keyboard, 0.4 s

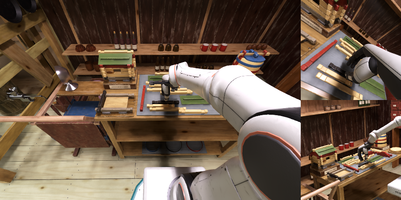R 96 556 539, 0 100 0, 0 0 100, 23, tips 21 44 177, 34 89 178, 9 89 178, -14 57 94, -30 55 85. Base. Camera 634, 0 74 67, 100 0 0

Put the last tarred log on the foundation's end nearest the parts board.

> d1 f5
